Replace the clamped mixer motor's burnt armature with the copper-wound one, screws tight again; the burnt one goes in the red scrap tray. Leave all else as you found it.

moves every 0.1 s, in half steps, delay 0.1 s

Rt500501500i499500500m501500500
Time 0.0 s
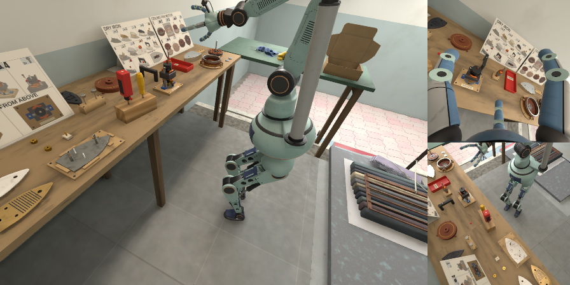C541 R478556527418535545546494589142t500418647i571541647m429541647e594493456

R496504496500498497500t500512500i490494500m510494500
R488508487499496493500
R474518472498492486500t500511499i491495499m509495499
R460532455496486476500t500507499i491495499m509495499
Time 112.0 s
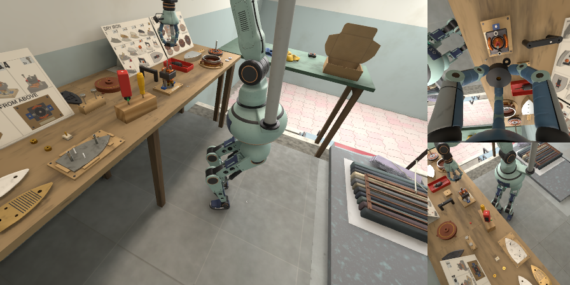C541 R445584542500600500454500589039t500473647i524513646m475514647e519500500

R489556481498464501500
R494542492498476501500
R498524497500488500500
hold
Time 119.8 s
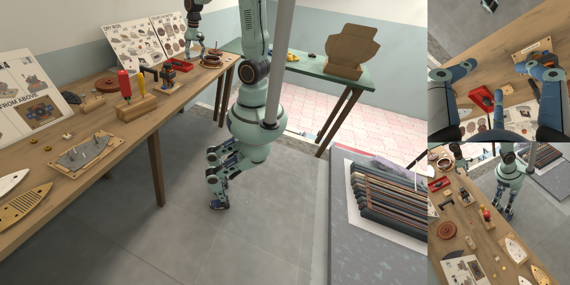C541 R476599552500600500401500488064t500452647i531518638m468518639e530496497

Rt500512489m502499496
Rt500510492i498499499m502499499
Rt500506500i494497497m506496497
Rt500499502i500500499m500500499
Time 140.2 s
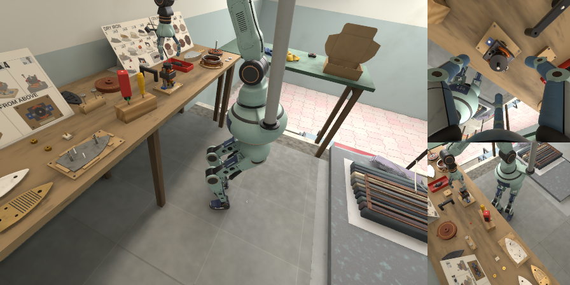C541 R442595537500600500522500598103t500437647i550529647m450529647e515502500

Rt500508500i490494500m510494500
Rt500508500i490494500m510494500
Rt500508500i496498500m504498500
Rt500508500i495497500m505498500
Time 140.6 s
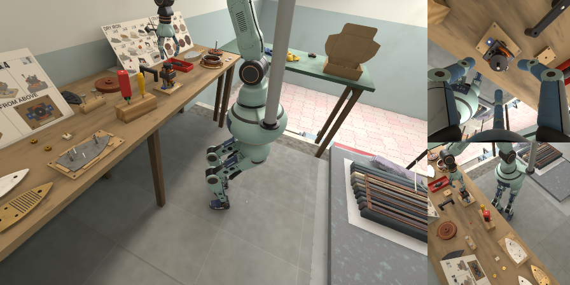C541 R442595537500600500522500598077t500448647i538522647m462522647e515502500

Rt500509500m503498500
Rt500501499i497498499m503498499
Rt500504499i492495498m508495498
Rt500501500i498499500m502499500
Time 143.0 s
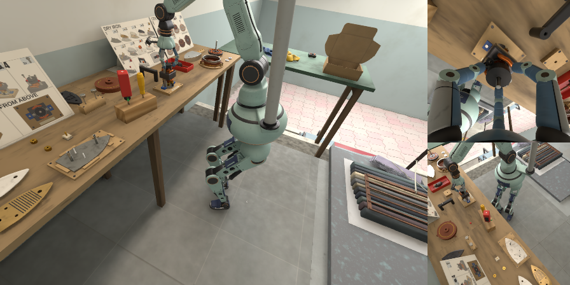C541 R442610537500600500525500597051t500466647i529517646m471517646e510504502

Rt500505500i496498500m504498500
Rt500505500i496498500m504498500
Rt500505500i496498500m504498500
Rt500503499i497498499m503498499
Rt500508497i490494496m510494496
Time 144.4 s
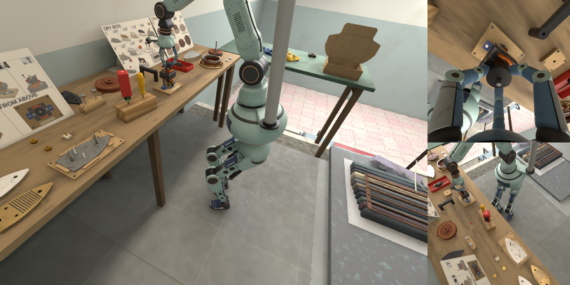C541 R442608537499600500525500597040t500473646i524514646m476514646e511504502

R500488500500488500500
R498496501500474500500
R500500500500450500500
R500500500500426500500
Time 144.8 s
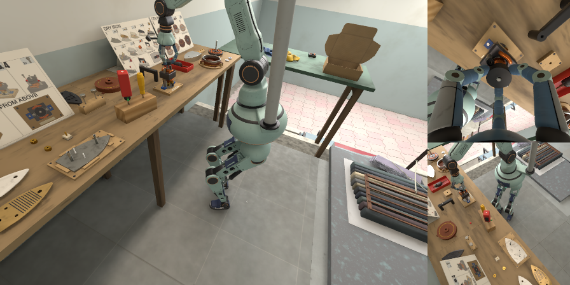C541 R442605537499600500516500599040t500473646i524514646m476514646e512503502

R500500500500412500500
R500500500500406500500
R500500500500400500500
R500498500500402500500
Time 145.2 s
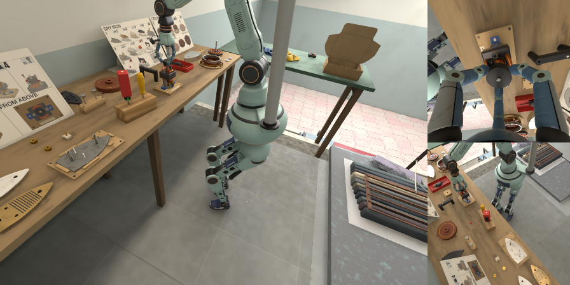C541 R442605537500600500446500584040t500473646i524514646m476514646e512503502

R500498500500402500500
R500500500500400500500
R500500500500400500500
R500500500500400500500
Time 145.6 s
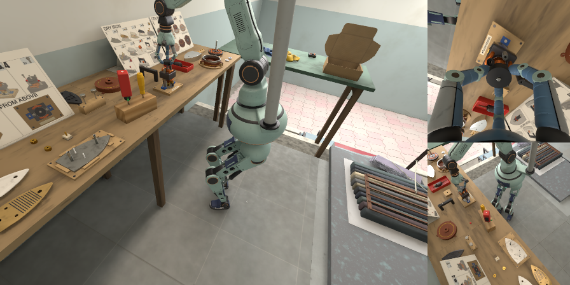C541 R442605537500600500406500534040t500473646i524514646m476514646e512504502

R500500500501400502500
R500500500501402502500
R500498500500402500500
R500498500500400500500
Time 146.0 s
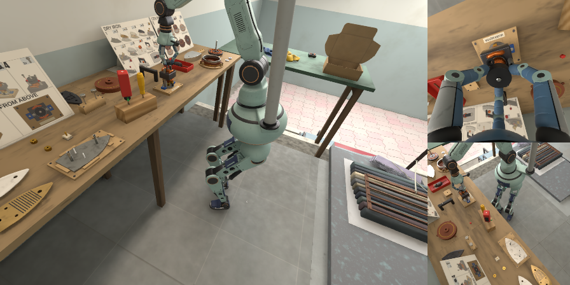C541 R442605537500600500413500451040t500473646i524514646m476514646e512503502

R500500500500402500500
R500500500500404500500
R500500500500408500500
R500500500501418502500
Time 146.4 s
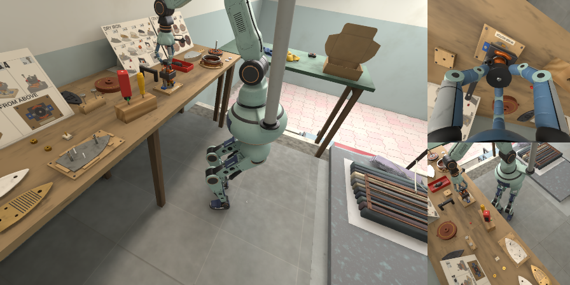C541 R442605537500600500468500405040t500473646i524514646m476514646e512504502

R500500500501440502500
R500498500500462500500
R500498500500482500500
hold
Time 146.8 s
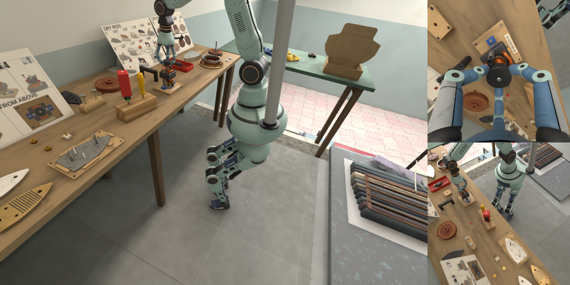C541 R442605537500600500506500400040t500473646i524514646m476514646e512503502

hold
R502504499
R502508499
R500510500
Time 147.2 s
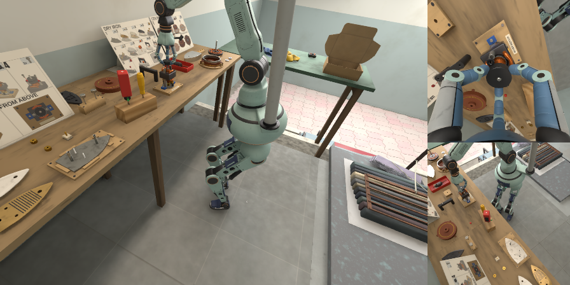C541 R442605537500600500509500400040t500473646i524514646m476514646e512503502

R501512502
R501512502
R500510500
hold
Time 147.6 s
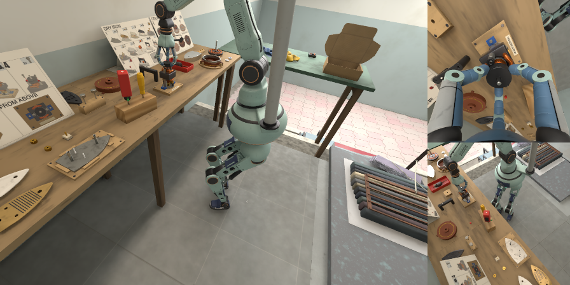C541 R442608537500600500509500400040t500473646i524514646m476514646e511504502

hold
hold
hold
R500502500i483489493m517491493
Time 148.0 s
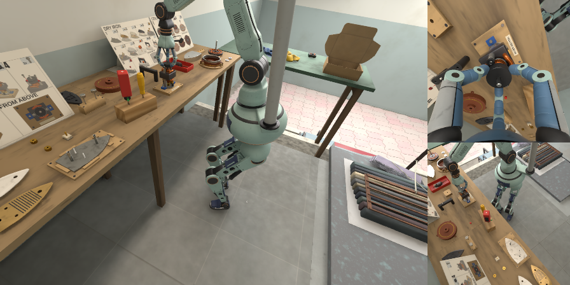C541 R442608537500600500508500400040t500473646i524514646m476514646e511504502

R500506500t500512495i485490493m516491493
R500508500i485490494m515492494
R500506500t500509497i489493496m511494496
Rt500503499i496498499m504498499
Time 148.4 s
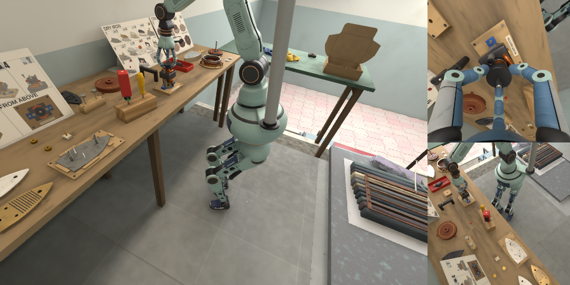C541 R442610537500600500508500400040t500473646i525514646m476515646e510504502

R500502500t500499500i501501500m499500500
Rt500497500i503502500m497501500
Rt500495500i504502500m496502500
Rt500493500i506503500m494503500
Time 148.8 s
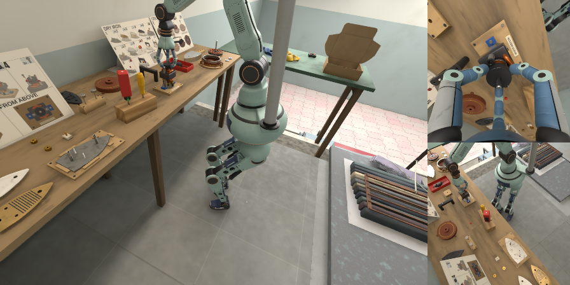C541 R442610537500600500508500400044t500471646i526515646m474515646e510504502

Ri504502500m496502500
hold
R500498500
R500486500
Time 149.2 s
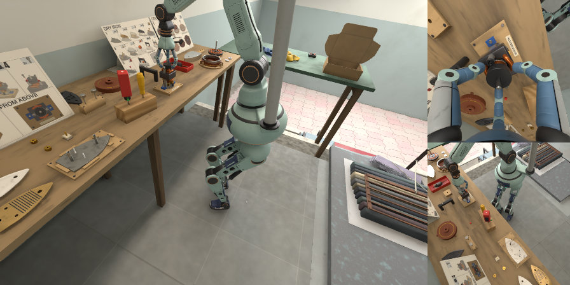C541 R442610537500600500508500400055t500464646i531518646m469518646e510504502

R500472500
R500448500
R503428501499500498500
R511418505498500494500
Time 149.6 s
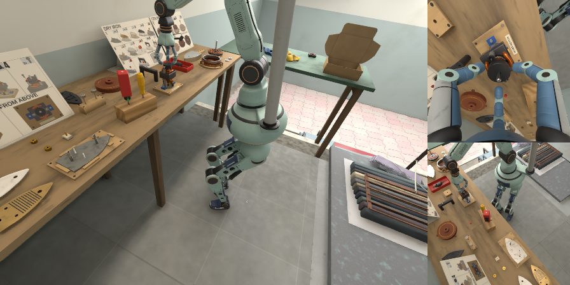C541 R442601537500600500508500400056t500464646i531518646m469518646e514502501

R520422511496500491500
R540442523491498484500
R560464531488498479500
R553480527490500482500
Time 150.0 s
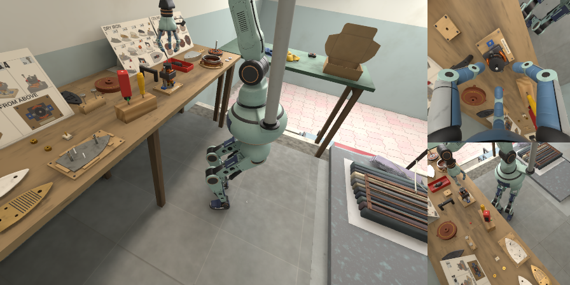C541 R447587539506600497509496400056t500464646i531518646m469518646e517501501

R533490516495500489500
R516498506495500493500
R506500501498500497500
hold
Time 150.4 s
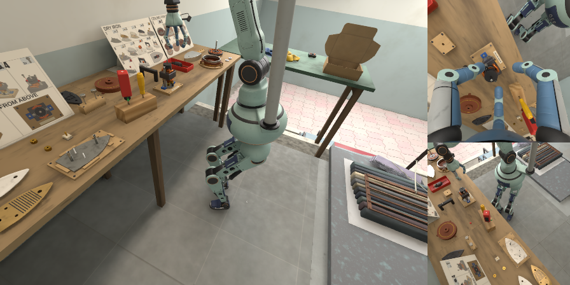C541 R456584543515599491508490401056t500464646i531518646m469518646e517501502

hold
hold
hold
R489498495502500503500t500507500i493496500m507496500
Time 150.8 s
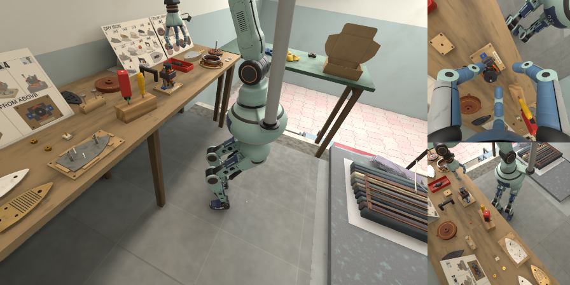C541 R456584543515598491508490401056t500464646i531518646m469518646e517501503

R474494487505502507500t500511500i490494500m510494500
R452486473508502512500t500511500i490494500
R432480457510502518500t500511500i490494500m510494500
R411474438510504525500t500511500i490494500m510494500
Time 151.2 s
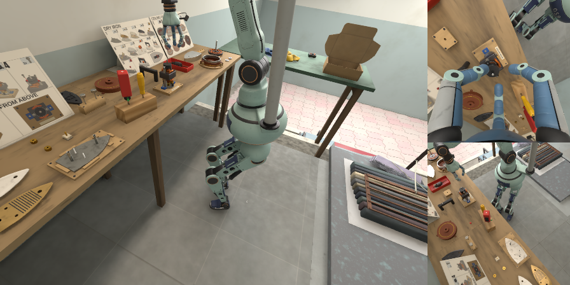C541 R448582539509600496508495400035t500475646i522513646m478513646e517501500

R398468420508504529500t500502499i497499499m503499499
R397462404504504531500t500505498i492496497m507496497
R408464403501504529500t500501500i499499500m501499500
R446476436498504518500t500505499i494496498m506496498
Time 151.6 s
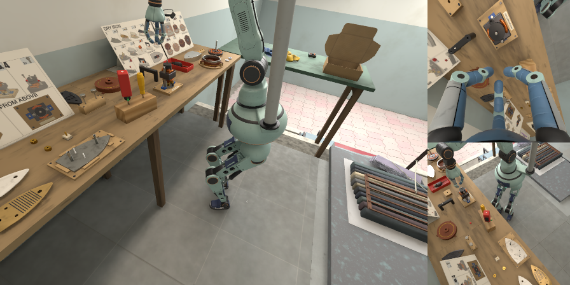C541 R428576524491600501506501400021t500481645i516509645m484509645e516501496

R482492478498502508500t500507498i491495496m509495496
R498498501t500502501i499500501m501500501
Rt500500501i500500501m500500501
Rt500498502i505503503m496502503
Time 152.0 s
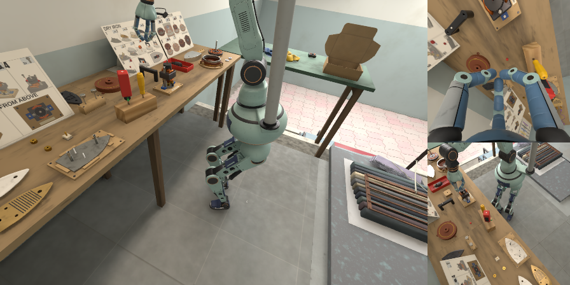C541 R421573515483599501504501400005t500487644i508505643m491505643e516501494

Rt500502499i498499499m502499499
R496498491498500501500t500499500i501501501m499501501
R469482448497502509500t500499501i502501501m498501501
R442466399494502519500
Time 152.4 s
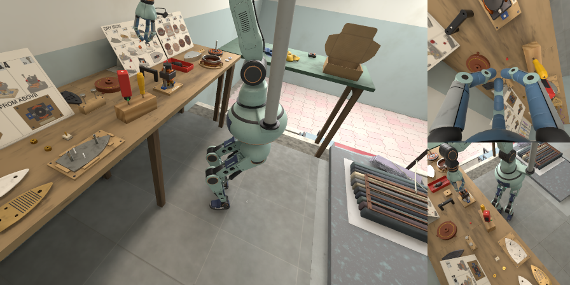C541 R421573515482598500504501400009t500487645i510506645m490506645e516501494

R435464372490502521500i502501501
R441468363486504519500
R449478360484504516500
R457490357482502513500
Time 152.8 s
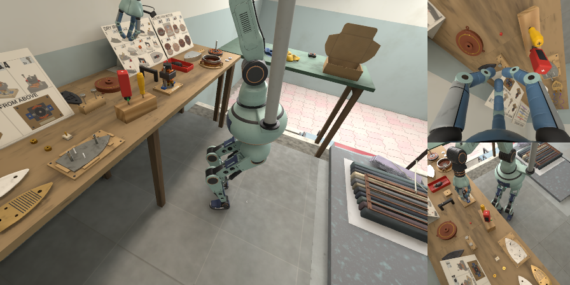C541 R408565489469595495502495400014t500485647i513508646m487507646e514502490

R466502353479500508500
R475512352478500503500
R487524351480500499500
R499534352479500495500
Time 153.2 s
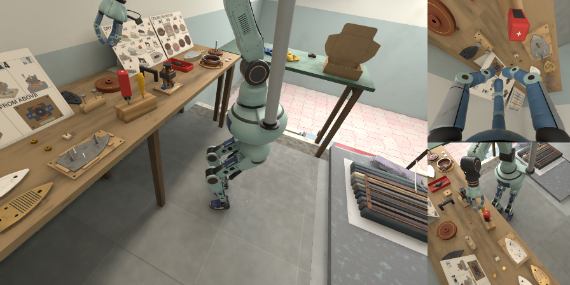C541 R400565457463591483501482402014t500485647i513508647m487507646e508505483

R510542357480500492500
R521550359483500490500
R532556363486500487500
R541562367485500486500
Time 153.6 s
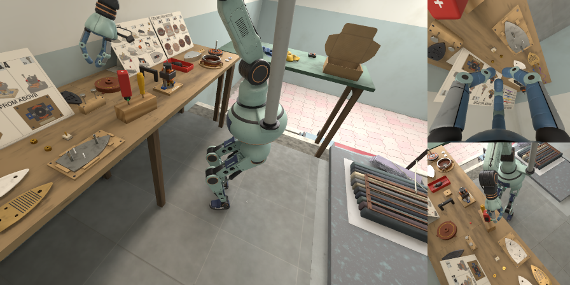C541 R401574425468590471499469405014t500485647i513508647m487507646e502510474

R549570371486498483500
R555572376490498482500
R562574382492500481500
R568578387492500481500
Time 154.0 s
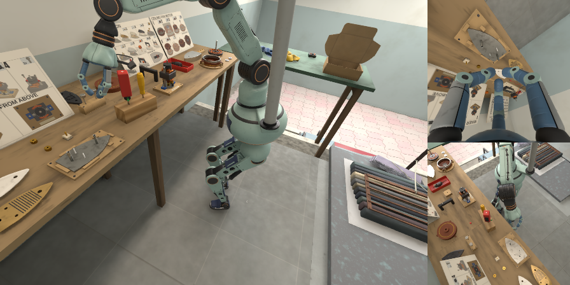C541 R412588397479591464495462408014t500485647i513508647m487507646e499515463

R572582394494500480500
R577582398494500480500
R583584406495500479500
R589586411497502478500
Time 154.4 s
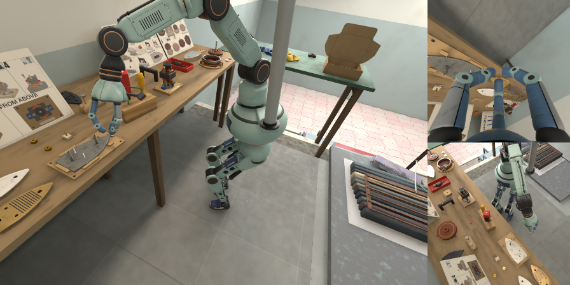C541 R428606373492591460489459410014t500485647i513508647m487507646e497522452

R591586417500502478500
R595588422501502480500
R599590432502504479500
R602594439504506478500
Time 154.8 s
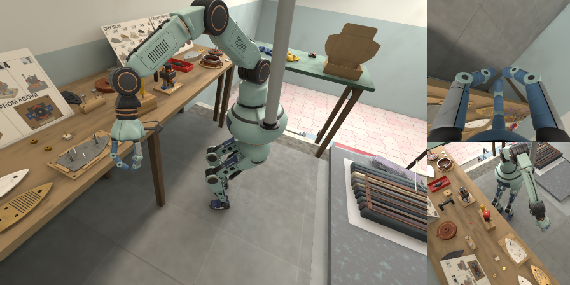C541 R448625354506591459481461410014t500485647i513508647m487507646e497531439

R602594447505506479500
R606596453508506480500
R609598461508506480500
R610600470508506480500
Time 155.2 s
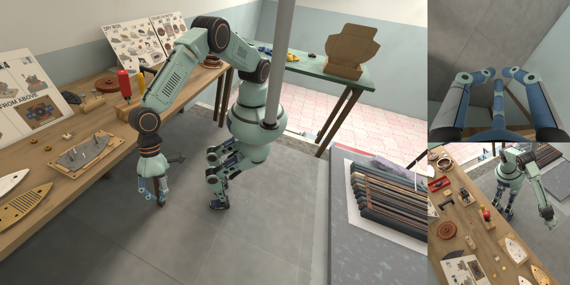C541 R471645343518591463471469409014t500485647i513508647m487507646e500542427

R607598479511508480500
R610602487514508481500
R610602497515508483500
R608602505516508484500
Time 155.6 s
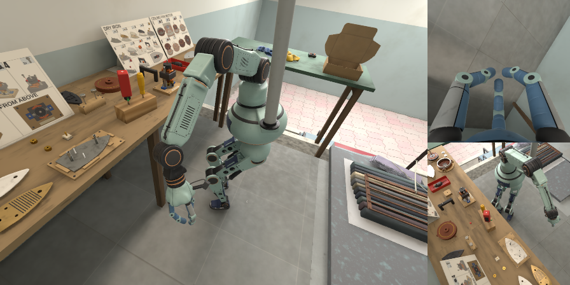C541 R496668338530591470462482409014t500485647i513508647m487507646e505554416

R606604516517510486500
R605606525517510486500
R602606534518510487500
R596604543519510489500
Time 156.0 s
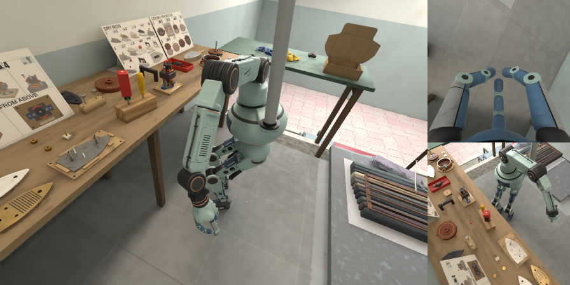C541 R520691341539590479454499411014t500485647i513508647m487507646e512568408

R594600554520510491500
R592598563521510492500
R589598572523510494500
R585596580523510494500
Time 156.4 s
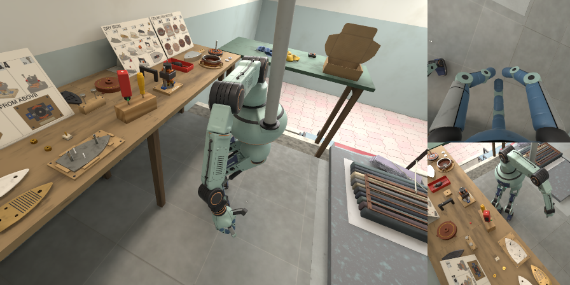C541 R544716355544589492448518417014t500485647i513508647m487507646e521586401

R578590585523508494500
R573584588522508497500
R559568578519508499500
R544552567516506499500
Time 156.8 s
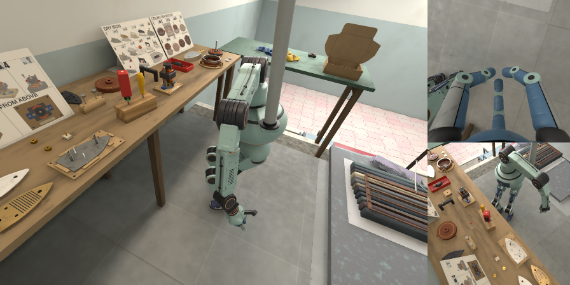C541 R559733372547588503444532424014t500485647i513508647m487507646e527596400

R529534546512504499500
R518522529
R507510514503500501500
hold
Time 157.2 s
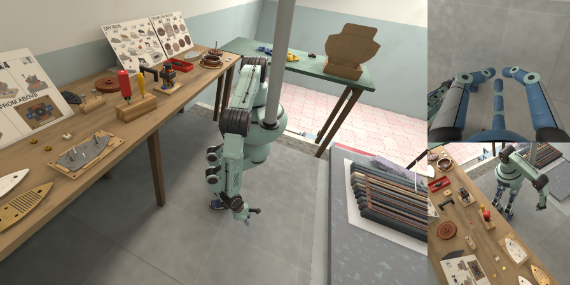C541 R566742383547588509441539429014t500485647i513508647m487507646e530603400

hold
hold
R502506499
R502516499e499514503
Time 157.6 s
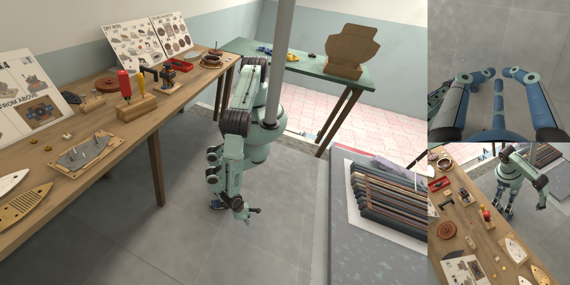C541 R566742383547588510441539429014t500485647i513508647m487507646e531604400

R503526501e498526501
R501536502e497536502
R500544500e497544502
R499550498e498552504
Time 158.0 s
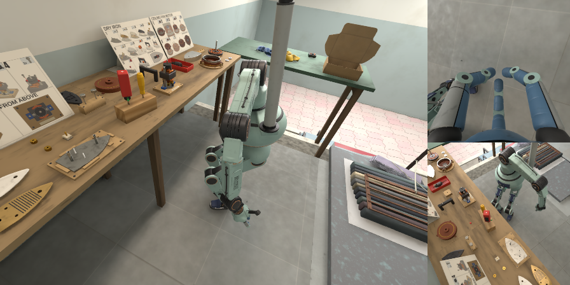C541 R567748383547588510441539429014t500485647i513508647m487507646e530609400

R500552500e498552504
R500542500e497544502
R500540500e496540501
R499540498e496542501
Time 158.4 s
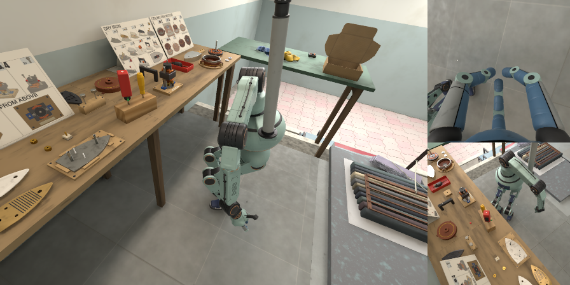C541 R567759383547588510441540429014t500485647i513508647m487507646e530620401

R500544500e494544502
R498542501e493544500
R498544501e493544500
R499544498e493544500
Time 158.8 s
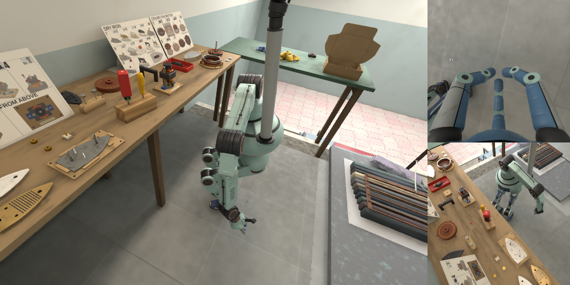C541 R567768383547588510441539429014t500485647i513508647m487507646e529630401

R500542500e492542498
R498544501e492544498
R498544501e492546498
R499540498e492540498
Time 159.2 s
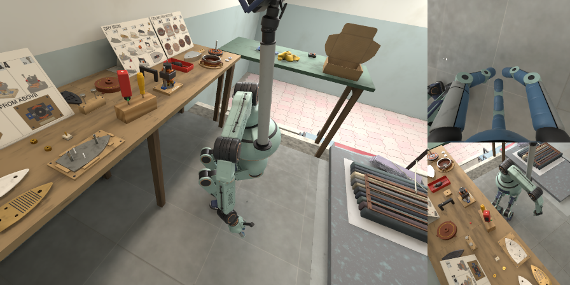C541 R567778383547588510441539429014t500485647i513508647m487507646e527640401

R499540498e492540498
R500542500e492542498
R500540500e493540497
R500534500e493534497
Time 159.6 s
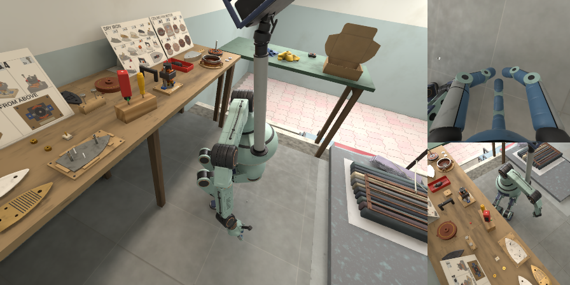C541 R566787383547588510441539429014t500485647i513508647m487507646e525649401

R500526500e496526498
R500516500
hold
R500504500
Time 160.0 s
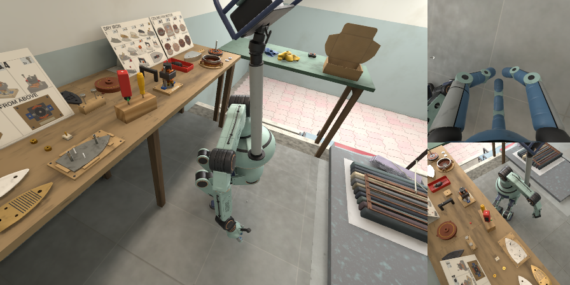C541 R566793383547588510441539429014t500485647i513508647m487507646e525655400

hold
hold
hold
R506504513501500502500
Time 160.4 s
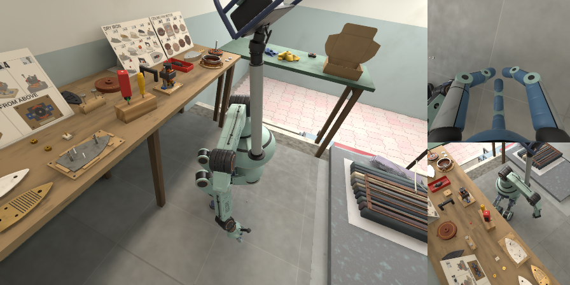C541 R566793383547588510441539429014t500485647i513508647m487507646e525655400

R512508528504500502500
R518514551507498503500
R525520571511496505500
R530524582513494505500
